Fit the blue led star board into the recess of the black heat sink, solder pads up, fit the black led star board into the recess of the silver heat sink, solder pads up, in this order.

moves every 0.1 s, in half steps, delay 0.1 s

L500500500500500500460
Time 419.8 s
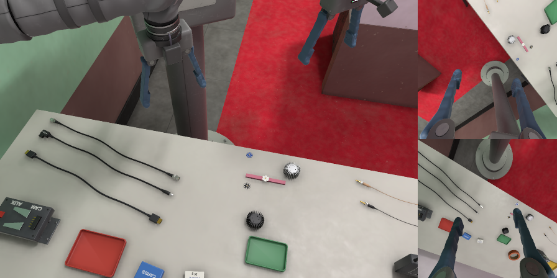C555 R476635380500600500590500543124e393579370 L569630408500600500410500457124e613560478

L500500500500500500460
L500500500500500500460
L500500500500500500460
L500500500500500500470
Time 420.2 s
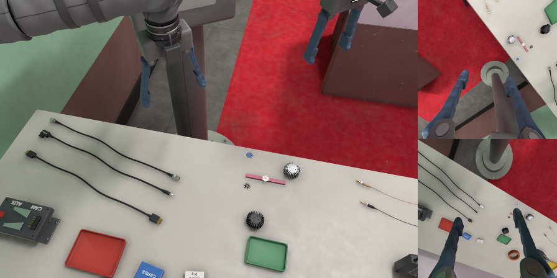C555 R476635380500600500590500543124e393579370 L569630408500600500410500457084e613560478

hold
hold
hold
hold
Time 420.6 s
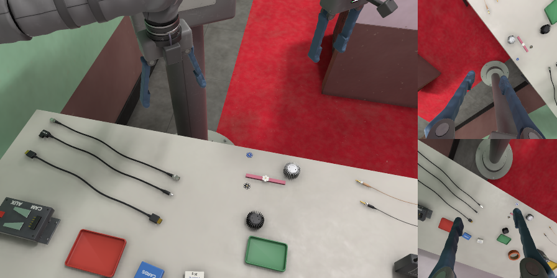C555 R476635380500600500590500543124e393579370 L569630408500600500410500457062e613560478

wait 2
L498500499
L493502496499496502500
L486506493499492506500
L475510487499488511500
L466512482499482515500e501506485
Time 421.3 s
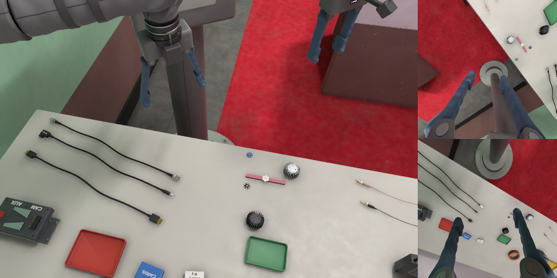C555 R476635380500600500590500543124e393579370 L568630407499600499411499455062e613560478

L456514477499476520500e499506481
L445516471500470522500e499506477
L435518468501464528500e501512473
L425518463503458533500e501518469
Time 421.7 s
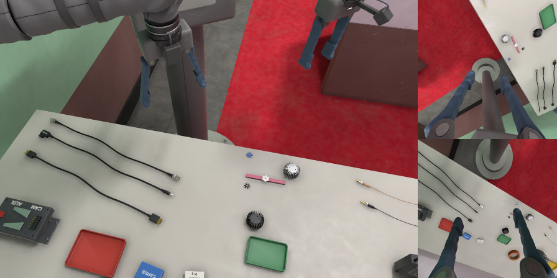C555 R476635380500600500590500543124e393579370 L561633404490599499417491445062e613561475

L415518460505452539500e502522467
L406516455509446543500e502526462
L397512450512440549500e503528461
L390508442517432554500e502534458
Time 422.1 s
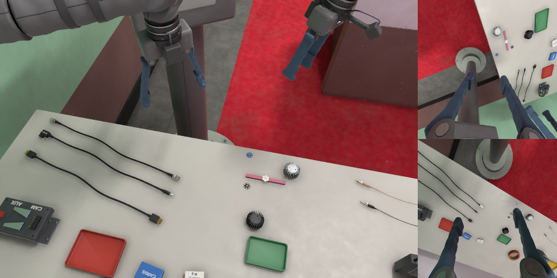C555 R476635380500600500590500543124e393579370 L548635398472596497436479426062e613563470

L386502438522426557500e501538455
L382496431529420561500e502542454
L384490425536414564500e502546454
L387484418544410571500e500552453
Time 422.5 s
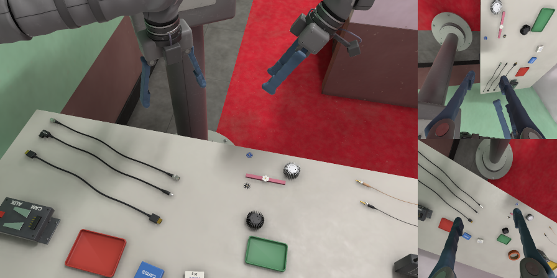C555 R476635380500600500590500543124e393579370 L531636388448585492476476406062e613568462

L394480410551408574500
L405476402558404578500
L415474394566404580500
L431476387573402584500
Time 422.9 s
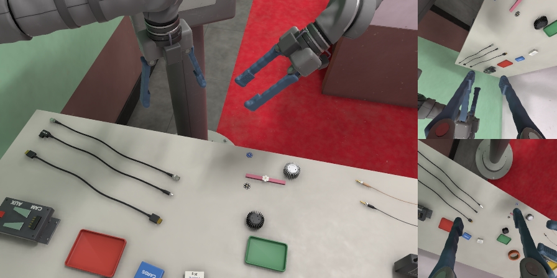C555 R476635380500600500590500543124e393579370 L515633375426564482527504404062e612575454

L445480381580402588500
L463488377586402590500e494580461
L482498375589404592500e495582463
L496508378593406594500e493580467
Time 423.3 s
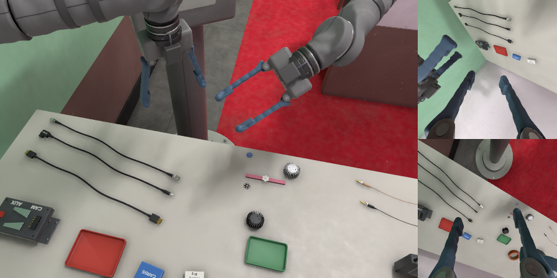C555 R476635380500600500590500543124e393579370 L506630358416540463555558439062e611585447

L509520385595406595500e491574470
L520534393595408595500
L532552406595410595500
L541568418594412592500
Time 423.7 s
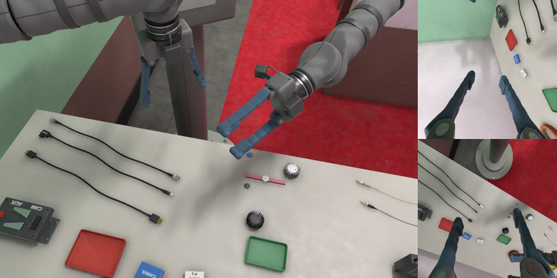C555 R476635380500600500590500543124e393579370 L506633340424525440530595502062e609595442

L547586432591414589500
L549600446587416584500e485558481
L550612461583420578500
L551618477579422573500
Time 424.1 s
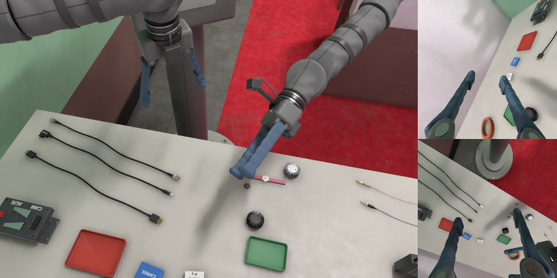C555 R476635380500600500590500543124e393579370 L513645330443528423475584548062e607605438

L548620491574426566500e484550487
L545620505568428561500e485546490
L539618516562434553500e485540490
L533610524557438546500e485538490
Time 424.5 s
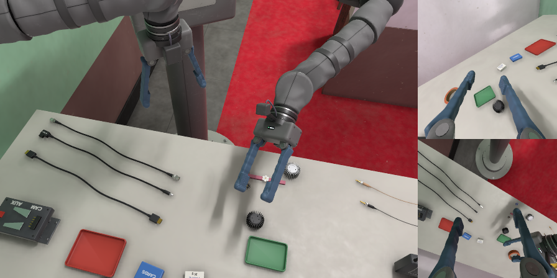C555 R476635380500600500590500543124e393579370 L520662328462542418430545556062e604613436

L527600530549444540500e486534493
L523590533544450532500e488530493
L521580534538456527500
L515566531532464521500
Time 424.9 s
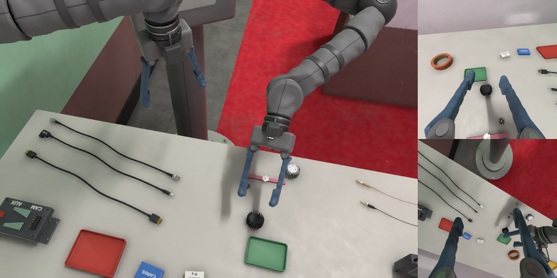C555 R476635380500600500590500543124e393579370 L524678332475557422410515540062e602618435

L511554526527470517500
L507540522520478513500
L506526514514484507500
hold
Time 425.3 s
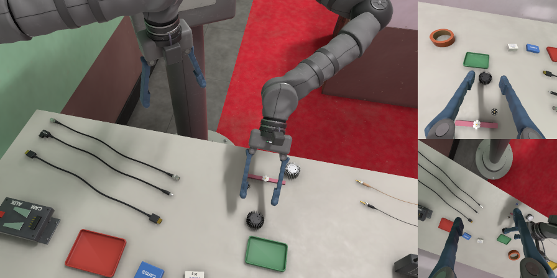C555 R476635380500600500590500543124e393579370 L526686336481565427404502526062e601622435

L503508504504496502500
hold
hold
L500500500
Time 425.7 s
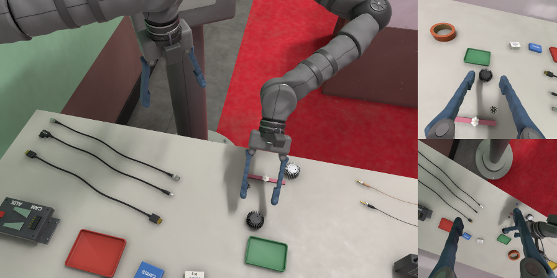C555 R476635380500600500590500543124e393579370 L526687337482567428403500524062e601623435

hold
R500500500500500500460
R499504502500508500460 L498512490
R501510503500516500460 L497526476
R502518505500530500500 L494546461
R503524508500542500500 L492558451
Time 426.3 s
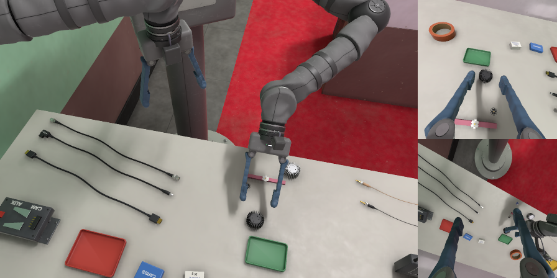C555 R476635380500600500592500539120e393579370 L526689335482567428403500524062e600623434

R502528510500550500460 L491562452e461528471
R501530512500552500460 L493556458
R501528512500550500460 L494544468
R502526510500544500460 L496532478
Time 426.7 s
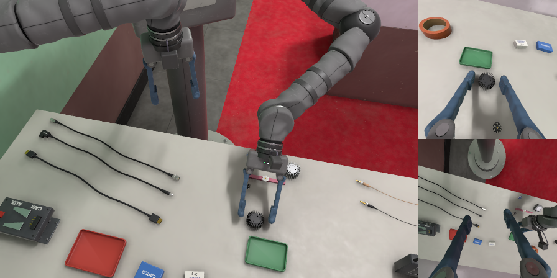C555 R476640381500600500599500515071e394582369 L525698328482567428403500524062e595628430

R501520507500536500460 L498520487
R500516504501528498469
R501510503 L499504497
hold
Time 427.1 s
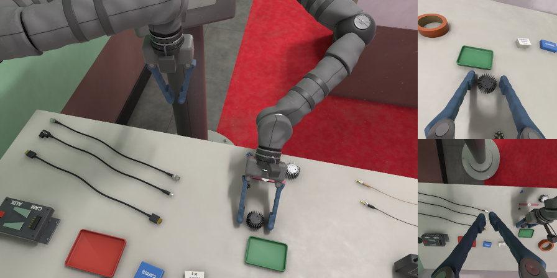C555 R476643382500600500600500495009e395586368 L524701326482567428403500524062e592630428

R499502502500504500500
L500500500500500500460
R500500500 L500500500500500500460
L500500500500500500460
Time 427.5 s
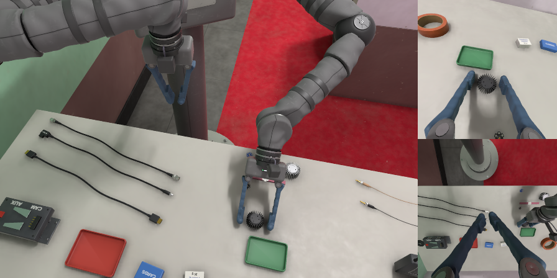C555 R476643383500600500600500493009e394586368 L524701325482567428403500524062e592630428

L500500500500500500460
L500500500500500500490
L500500500500500500490
L500500500500500500490
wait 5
R509510500500508500500 L500482500
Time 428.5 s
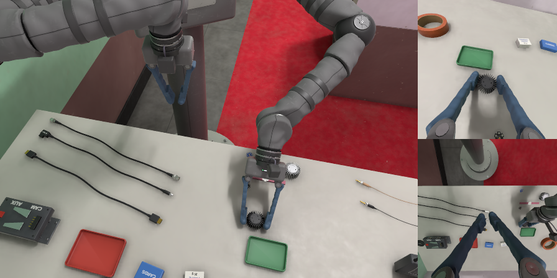C555 R476643383500600500600500493009e394586368 L524701325482567428403500524044e592630428

R518518500500518500500 L500464504
R531532501500532500500 L502448530
R540542501500542500500 L505448564
R547550500500548500500 L505462598e554486551
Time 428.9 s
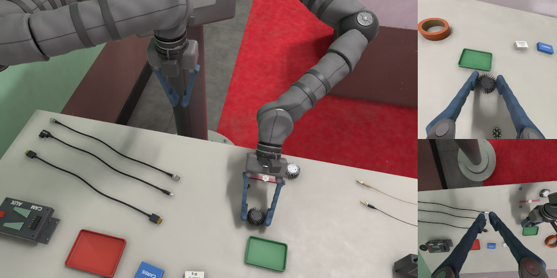C555 R479646383500600500599500483009e397588367 L525696327482567428403500524044e593628429

R551552502500550500500 L507478619e559496565
R554554501500552500500 L506490630
R554552501498552499500 L508498635
R554554501498552499500 L507500637
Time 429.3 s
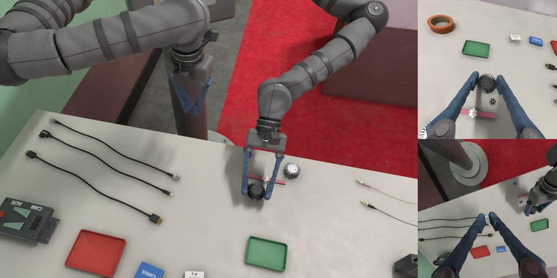C555 R487654383500600501591501458009e404594365 L526693345482567428403500524044e602627437

R554554501498552499500e553554494 L507500637e547514582
R552554500498552499500 L507500637e543512581
R552554500500554500500 L509500638501500498500e539510584
R553552503500554500500 L509500638e536510587
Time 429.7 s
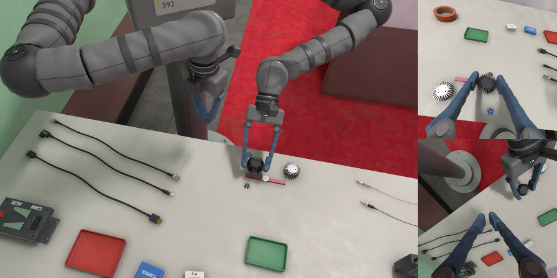C555 R495662383500600500576500435009e413601363 L527693365482567428403500524044e609629450

R553552503501552498500 L508504635e533512587
R554554501499552497500 L507522624e524518583
R552554500498552499500 L506542605
R554554501498552499500 L504564570
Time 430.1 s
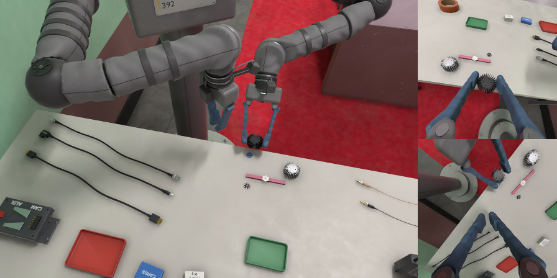C555 R503670383500600501555501416009e421609364 L528694385483567428403500524044e614631463

R552554500498552499500 L500576538
R554554501498552499500 L500572513
R552554500500552500500 L498558504
R552554500500552500500 L499538502
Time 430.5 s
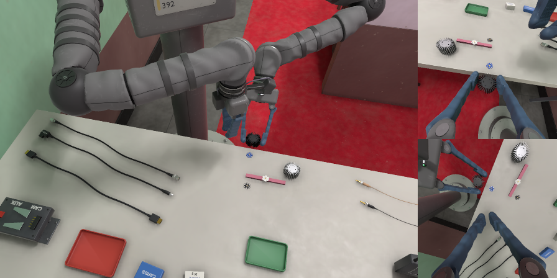C555 R511678383500600500530500404009e428617365 L529705392483567428403500524044e614637470

R549556501500554500500 L499520502500502500500
R547558500499552497500
R541560499498552499500
R533558497498548499500e527538517
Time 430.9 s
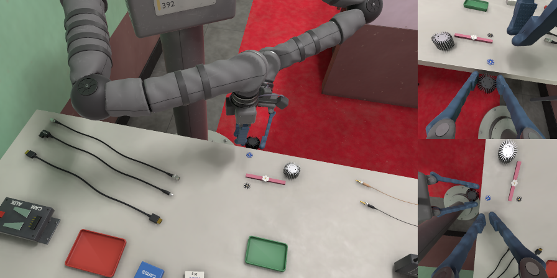C555 R518687383499600500502500400009e436624368 L529708392482567428403500524044e613639470

R526552498498542499500e520530513
R517542498498532499500e513520509
R513530498499522497500e508512506
R507520499500514500500
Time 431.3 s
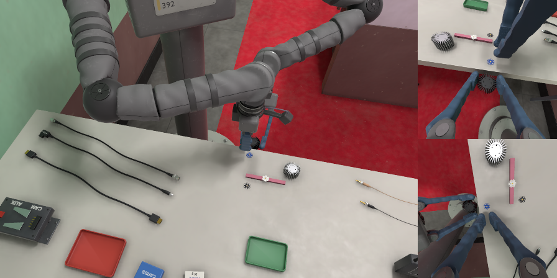C555 R522694382499600500481500402009e440629370 L529708392482567428403500524044e613639470

hold
hold
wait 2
L499500497
L498500495500498500500
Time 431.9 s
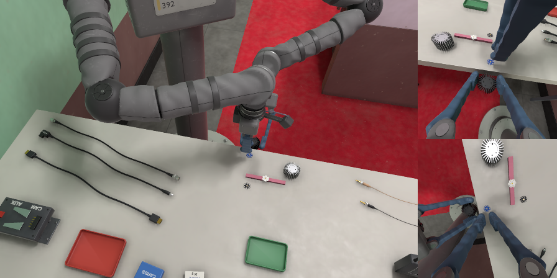C555 R523696382499600500476500403009e440630371 L529708392482567428403500525044e613639470

L497498492
L497498492
L498500490
L498500490e499494488
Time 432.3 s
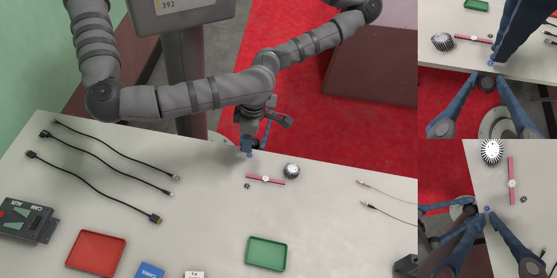C555 R523696382499600500476500403009e440630371 L528708391483567428403500524044e613639469

L498500490
L498498490
L500500500
hold
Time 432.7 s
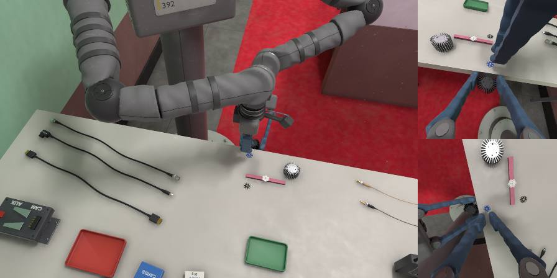C555 R523696382499600500476500403009e440630371 L528708390483567428403500524044e613639468

hold
hold
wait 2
R504512500
R512524499
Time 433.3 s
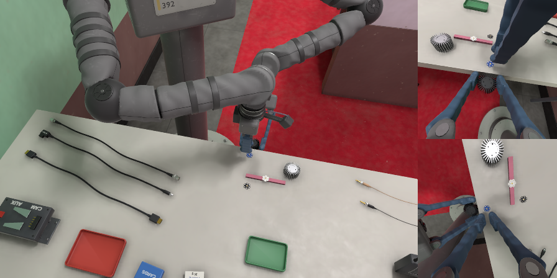C555 R523696382500600500476500403009e440630371 L528708390483567428403500524044e613639468

R516538499
R519544499
R513540500e512510507
R509532500e507502504
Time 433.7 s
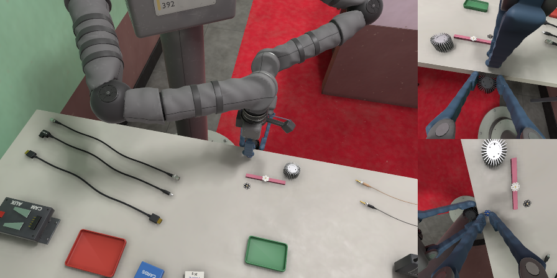C555 R525702382499600500476500403009e442632372 L528708390483567428403500524044e613639468

R504520500e503496499
Re498498499
hold
hold
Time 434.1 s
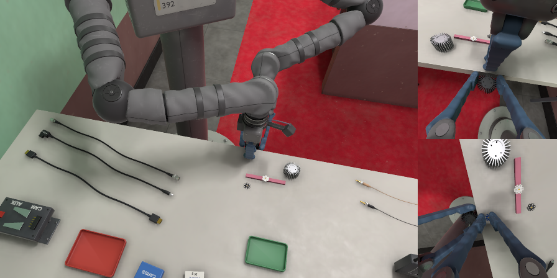C555 R526705382499600500476500403009e444632372 L528708390483567428403500524044e613639468

hold
R500502500
R500504500
R500506500
R500508500
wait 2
R501506503501500498500
R501506507
R502506513
R505506521
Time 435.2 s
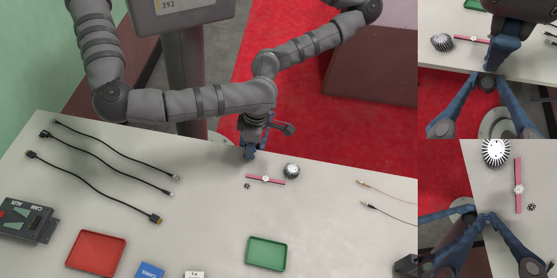C555 R526705382500600500476500403009e443632372 L528708390483567428403500524044e613639468

R506506528
R506506531
R507506529
R508506527
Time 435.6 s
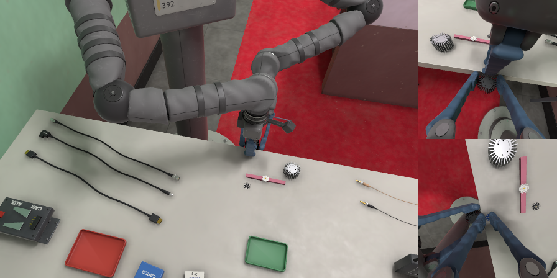C555 R527705385500600500476500403009e444633373 L528708390483567428403500524044e613639468

R507506522
R505506516
R502506510
hold
